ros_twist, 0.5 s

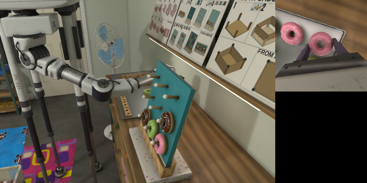R 238 696 837, -16 25 -96, 84 54 0, 74. Base. Camera 1241 321 1430, -89 15 -44, 17 98 -2

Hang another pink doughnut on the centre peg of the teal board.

twist: {linear: {x: 0.019, y: -0.157, z: 0.156}, angular: {x: 0.39, y: 0.01, z: 0.05}}
gripper: {position: 0.073}
cmd_vel: {linear: {x: 0.000, y: 0.000}, angular: {z: 0.000}}
